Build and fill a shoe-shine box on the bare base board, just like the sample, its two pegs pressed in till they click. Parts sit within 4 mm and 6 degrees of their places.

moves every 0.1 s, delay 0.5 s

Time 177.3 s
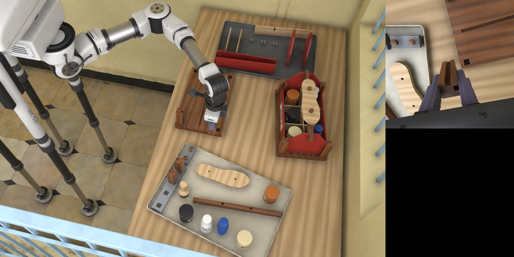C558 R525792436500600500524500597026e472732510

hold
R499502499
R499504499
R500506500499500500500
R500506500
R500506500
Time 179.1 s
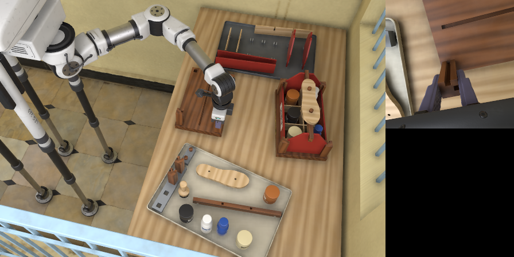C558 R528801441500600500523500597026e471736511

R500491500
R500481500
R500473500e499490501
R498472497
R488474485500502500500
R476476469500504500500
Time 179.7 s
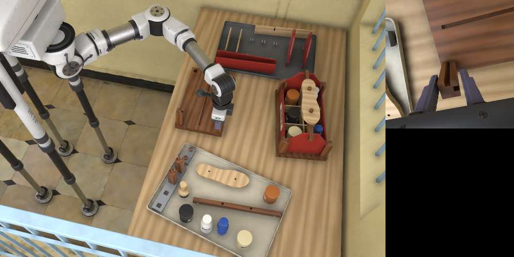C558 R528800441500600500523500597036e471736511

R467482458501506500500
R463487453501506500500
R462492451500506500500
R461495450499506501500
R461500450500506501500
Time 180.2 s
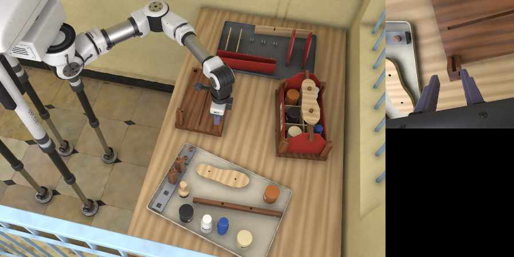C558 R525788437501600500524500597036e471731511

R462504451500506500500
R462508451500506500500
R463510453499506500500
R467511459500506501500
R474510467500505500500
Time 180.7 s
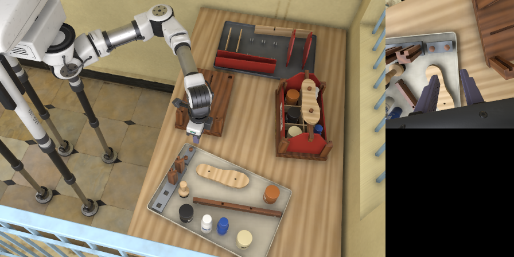C558 R506783413500600500534500594036e476727500

R485506480
hold
hold
hold
R500508500500501501500
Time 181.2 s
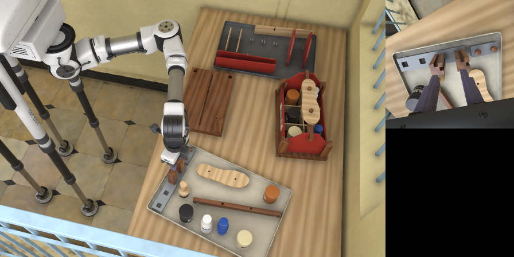C558 R487788388501600501545499590036e482728479

R500518500500503501500
R500533500e502521500
R500540500
R499530500
hold
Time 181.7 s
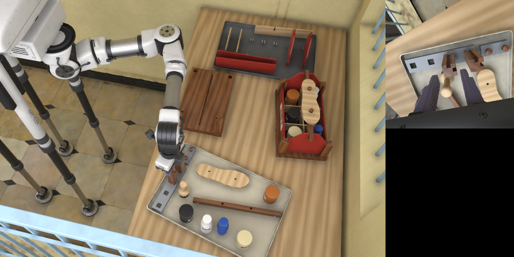C558 R485788386501600500545499589036e483728477

hold
hold
hold
R500500500500500500464
hold
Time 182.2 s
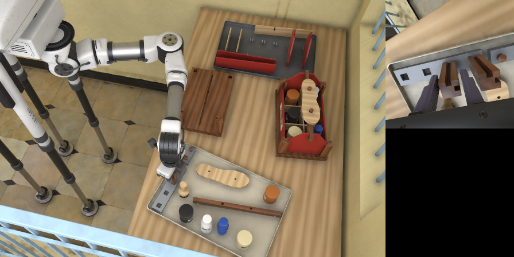C558 R485803386500600501547500588036e483736477

hold
hold
hold
hold
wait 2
R500488500
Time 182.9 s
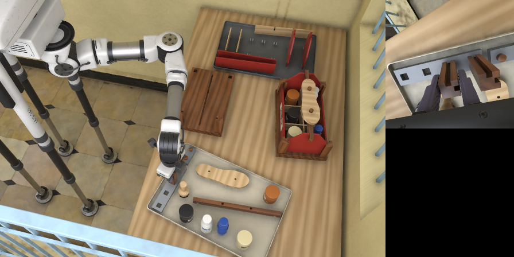C558 R485803386500600500547500588026e483736477

R500475500
R501457500
R501446503500498500500
R502446514500489500500
R504455528500479500500
R506473541500469500500
R508488548500464500500
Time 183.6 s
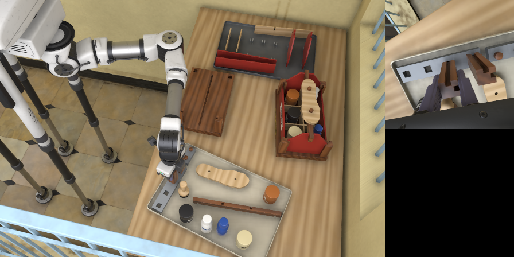C558 R485796386500600500547500588026e483731477

R508498551500462501500
R508498552500461501500
R508498552501461500500
R508498551501461500500
R507499551500462500500
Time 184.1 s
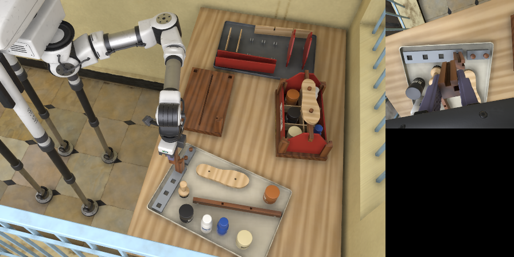C558 R487775399501600500516500599026e479721492

R508498551500462500500e471500540
R508498551500461500500e470499536
R508499551500461501500
R508500551500461500500
R508502551501462500500
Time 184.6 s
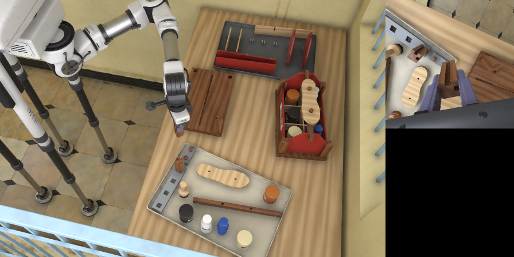C558 R491774425501600500450500586026e466718515

R508506551501462500500
R508512552500462500500
R508516552500461500500
R508518551500461500500
R508518551500461500500
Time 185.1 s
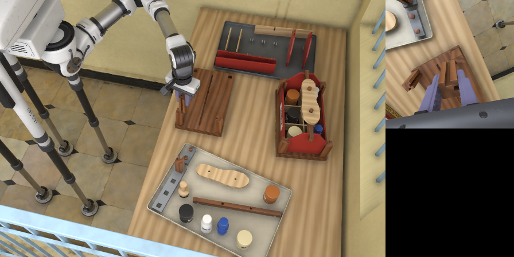C558 R496773451501600500406501535026e450717533

R507518551500462500500
R508518552500462500500
R508519551500462500500
R508519551500461500500
R508519550501462500500
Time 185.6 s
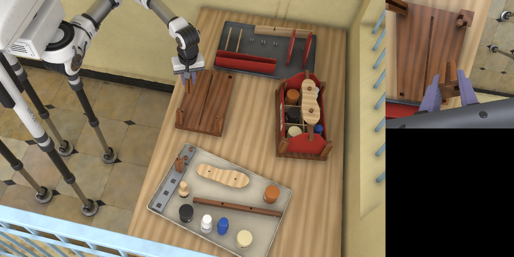C558 R500779475500600500403501474026e437718542

R507519545501466500500
R505519537500473500500
R503512521500484499500
R502505508
hold
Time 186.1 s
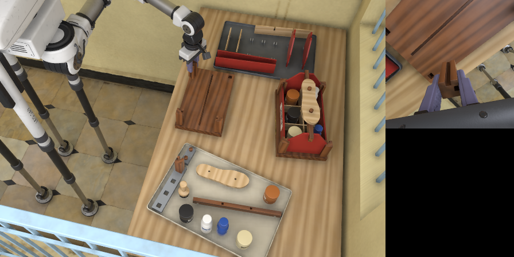C558 R504789501500600500442500419026e426721548

hold
hold
R499501499
R499504499
R499506500
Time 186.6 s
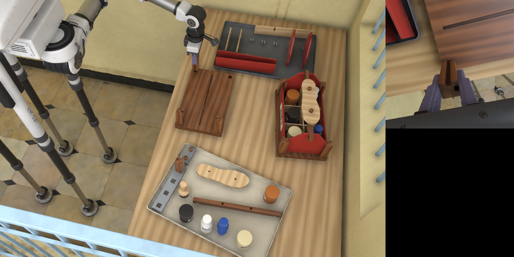C558 R506796517501600500478501402026e422724549

R500506500
R500506500
R500506500
R500507500
R500506500
hold
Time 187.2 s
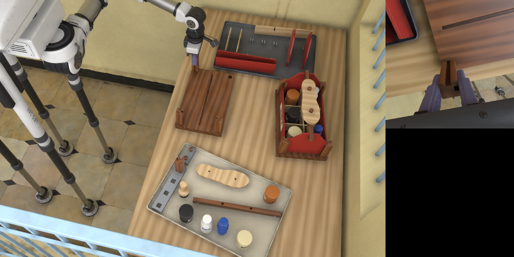C558 R506798516501600500477501403026e422725549

hold
R500501500500500500510
hold
hold
hold
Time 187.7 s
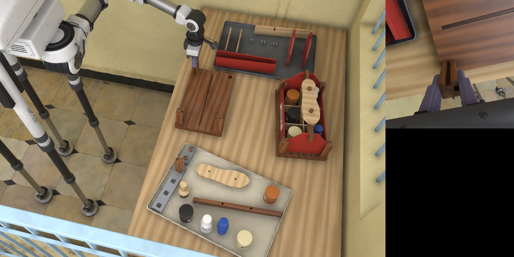C558 R506801517501600501477501403026e422727549

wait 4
R500491500e499498500
R500482500e498494500
R500474500e497490500
R499472496
R498474477500501500500
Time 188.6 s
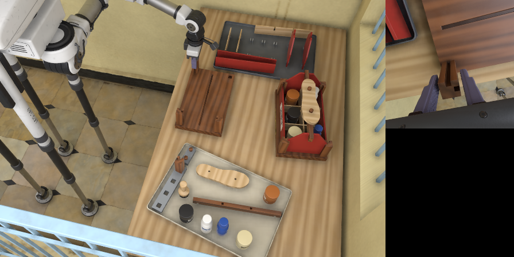C558 R506801517501600501477501403036e422727549

R495479456500503501500
R493484440500504501500
R492488434500504500500
R492491432500504500500
R492493432500504500500
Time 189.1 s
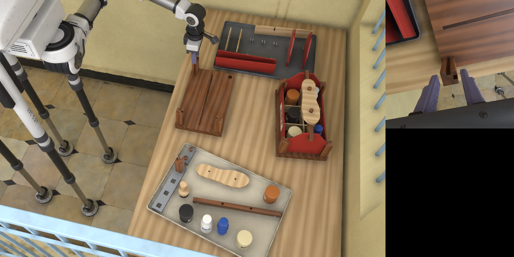C558 R506791515501600501478501403036e422722549

R492494432500504500500
R492495432500504500500
R492498432499504501500
R492500432499504501500
R492502432500504500500e543502462
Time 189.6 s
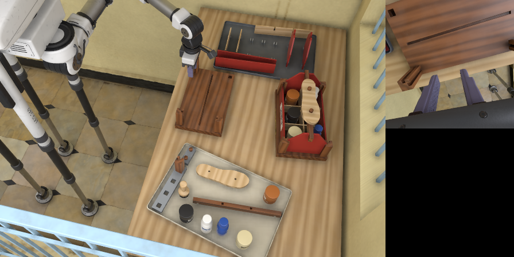C558 R502784484501600501471501404036e435716542

R492503432500505500500
R492506432500505500500
R493507432499504500500
R492508432499504500500
R492509434500504500500
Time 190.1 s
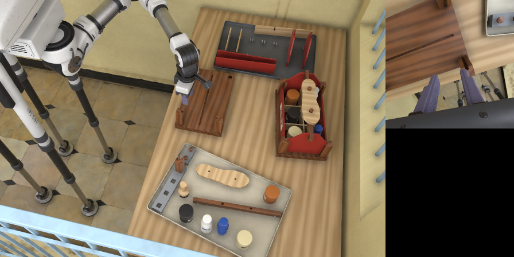C558 R498782449500600501465501407036e456714526

R493509442500504500500
R494508452
R497504472499501500500
R499501489
hold
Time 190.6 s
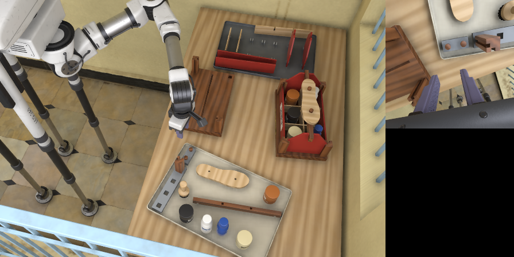C558 R494785418500600501458501409036e472715505

hold
R500516501e500511502
R500531500e502519500
R500538500
R500530500
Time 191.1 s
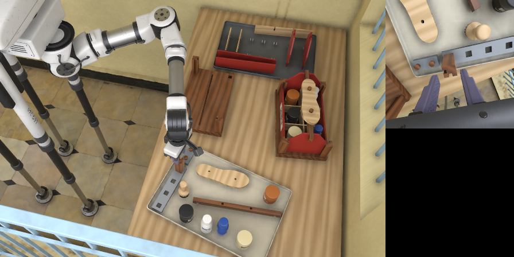C558 R491788398500600501455501411036e480717487

R499519500
R500507500
R500501500499500499500
hold
hold
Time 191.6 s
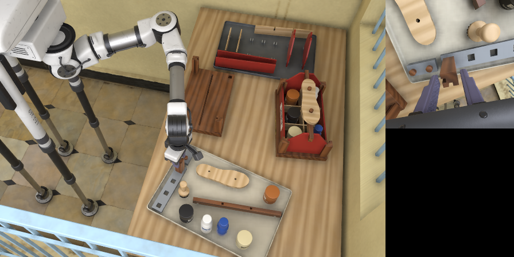C558 R491798398500600501455501411036e480723486

R501499500500500500464
hold
hold
hold
hold
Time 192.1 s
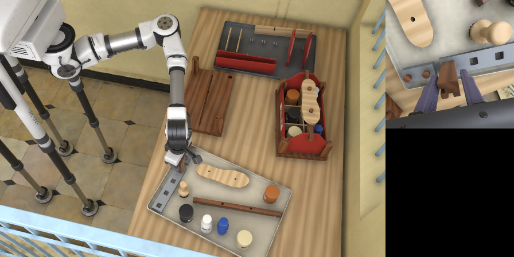C558 R491803398501600500455500411036e481725487

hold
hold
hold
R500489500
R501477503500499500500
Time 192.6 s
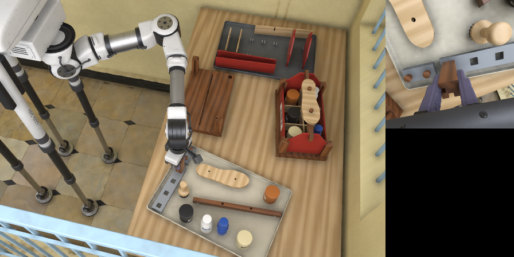C558 R491802398501600500455500411026e481725487

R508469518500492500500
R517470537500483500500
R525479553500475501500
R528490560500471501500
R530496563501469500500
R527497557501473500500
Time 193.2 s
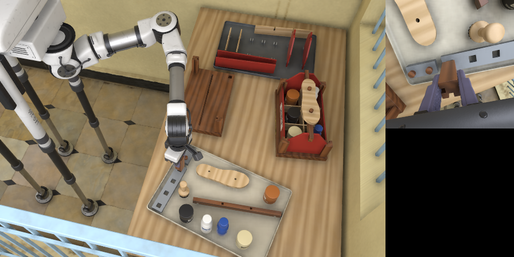C558 R492795400501600500458500409026e479721489

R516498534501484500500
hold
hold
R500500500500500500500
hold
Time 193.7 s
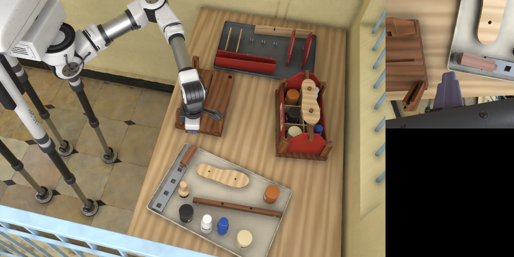C558 R506789429501600500505500400000e468716511

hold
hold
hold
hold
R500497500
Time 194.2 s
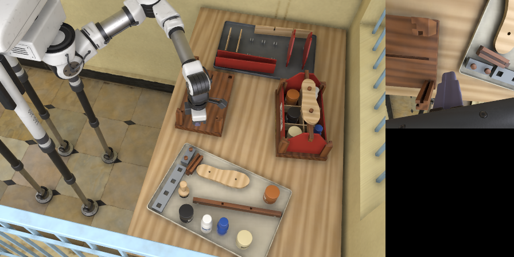C558 R508788433500600500510500401000e467716513

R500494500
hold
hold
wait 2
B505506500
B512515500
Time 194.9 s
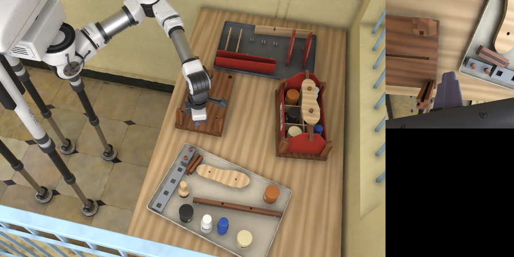C558 R508787432501600500510500400000e467715513

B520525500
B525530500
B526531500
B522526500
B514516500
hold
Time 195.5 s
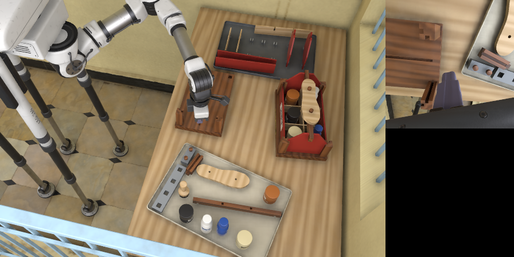C558 R511787435501600501510501400000e469715514

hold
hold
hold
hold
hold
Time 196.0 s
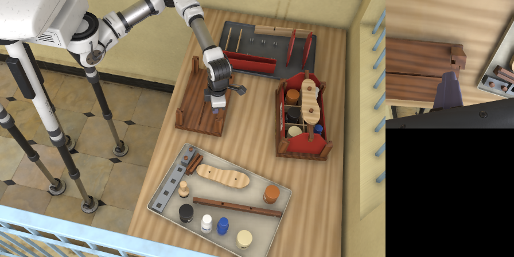C558 R524787445500600500510500400000e484715525

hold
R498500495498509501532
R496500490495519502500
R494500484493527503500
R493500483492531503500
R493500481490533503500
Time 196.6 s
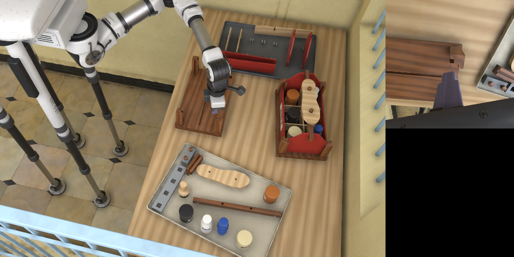C558 R524787445500600500510500400000e483715525

R493499481489534502500
R492500481489534500500
R492501481489533499500
R492505481488533499500
R493509481487533498500
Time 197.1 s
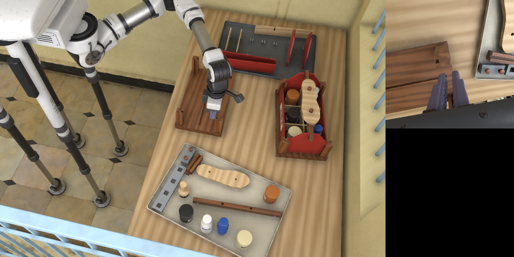C558 R521787438494599492471490405025e485722525

R493513481486532497500
R493515481486532496500
R492516481485532495500
R492516481484531494500
R492516482484530493500
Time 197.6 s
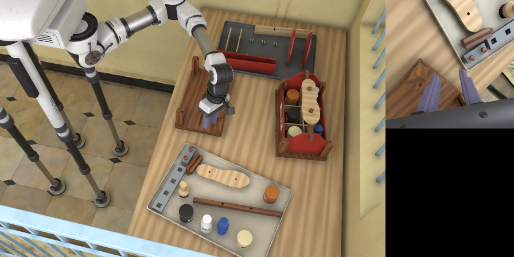C558 R517788429485596478423474441032e487733524

R493515482484530492500
R493515481483530491500
R493515482482529491500
R493515484484525491500
R495513487487520492500
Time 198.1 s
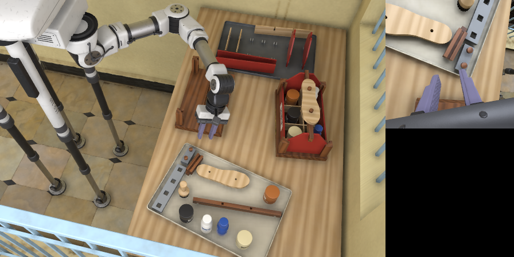C558 R513796419476590464404473499032e487749521

R497508492492511495500
R499503497497504499500
hold
hold
R500507502501500499500
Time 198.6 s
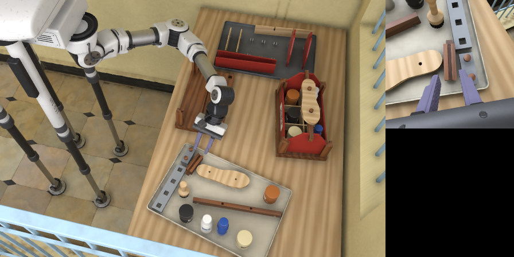C558 R510803411469583454412492546032e486760518

R499513503502501498500
R499514502502501498500
R500511501
R500506500
hold
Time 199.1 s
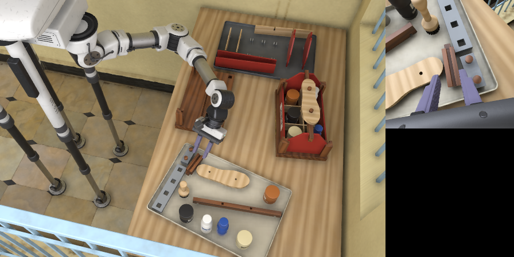C558 R509805409467581452417499555032e486764517

hold
hold
R500502500
R500505500
R500507500
